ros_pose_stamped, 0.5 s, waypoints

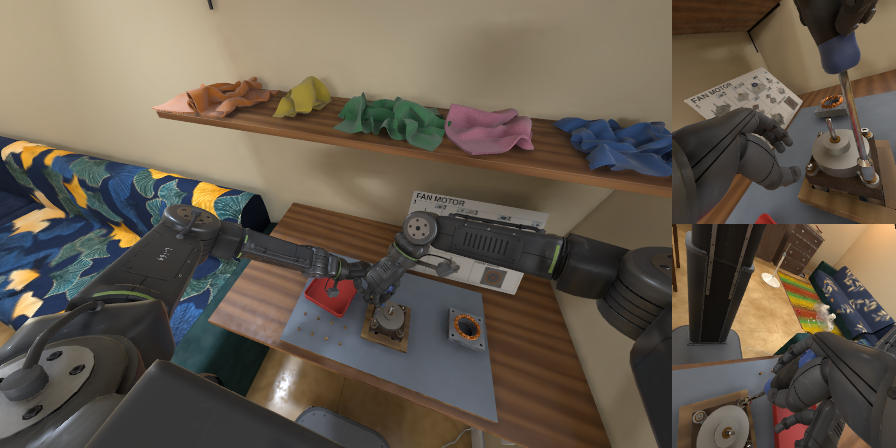R 400 6 246, -2 -10 -99, -71 70 -6, 19, tips 12 22 104, 21 52 105, 5 56 105, -8 36 46, -18 35 43. L 480 37 137, -3 -46 -89, -64 70 -33, 26, tips 12 -20 104, 20 -59 106, 5 -58 105, -8 -34 55, -18 -33 50. Base. Camera 132 29 751, 66 23 -71, 33 -94 0
right_pose: {position: {x: 0.4001, y: 0.0058, z: 0.2457}, orientation: {x: 0.384, y: -0.922, z: 0.043, w: 0.029}}
right_gripper: {position: 0.0194}
right_thumb: {thumb_x: 0.0123, thumb_y: 0.0222, thumb_z: 0.1042}
right_index: {index_x: 0.0206, index_y: 0.0520, index_z: 0.1049}
right_middle: {middle_x: 0.0049, middle_y: 0.0563, middle_z: 0.1046}
right_ring: {ring_x: -0.0085, ring_y: 0.0360, ring_z: 0.0465}
right_little: {little_x: -0.0182, little_y: 0.0351, little_z: 0.0428}
left_pose: {position: {x: 0.4798, y: 0.0371, z: 0.1372}, orientation: {x: 0.326, y: -0.916, z: 0.215, w: 0.094}}
left_gripper: {position: 0.0258}
left_thumb: {thumb_x: 0.0122, thumb_y: -0.0202, thumb_z: 0.1042}
left_index: {index_x: 0.0199, index_y: -0.0587, index_z: 0.1056}
left_middle: {middle_x: 0.0053, middle_y: -0.0584, middle_z: 0.1051}
left_ring: {ring_x: -0.0085, ring_y: -0.0338, ring_z: 0.0554}
left_little: {little_x: -0.0181, little_y: -0.0331, little_z: 0.0503}
base: {forward: 0.0000, left: 0.0000, turn_left: 0.000}

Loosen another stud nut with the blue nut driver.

right_pose: {position: {x: 0.3994, y: 0.0077, z: 0.2497}, orientation: {x: 0.007, y: -0.999, z: 0.030, w: 0.041}}
right_gripper: {position: 0.0054}
right_thumb: {thumb_x: 0.0120, thumb_y: 0.0311, thumb_z: 0.1021}
right_index: {index_x: 0.0197, index_y: 0.0507, index_z: 0.1048}
right_middle: {middle_x: 0.0053, middle_y: 0.0498, middle_z: 0.1027}
right_ring: {ring_x: -0.0089, ring_y: 0.0354, ring_z: 0.0470}
right_little: {little_x: -0.0179, little_y: 0.0351, little_z: 0.0428}
left_pose: {position: {x: 0.4791, y: 0.0366, z: 0.1370}, orientation: {x: 0.325, y: -0.916, z: 0.214, w: 0.094}}
left_gripper: {position: 0.0259}
left_thumb: {thumb_x: 0.0123, thumb_y: -0.0201, thumb_z: 0.1042}
left_index: {index_x: 0.0200, index_y: -0.0589, index_z: 0.1048}
left_middle: {middle_x: 0.0053, middle_y: -0.0586, middle_z: 0.1049}
left_ring: {ring_x: -0.0085, ring_y: -0.0339, ring_z: 0.0546}
left_little: {little_x: -0.0177, little_y: -0.0328, little_z: 0.0495}
base: {forward: 0.0001, left: -0.0003, turn_left: 0.001}
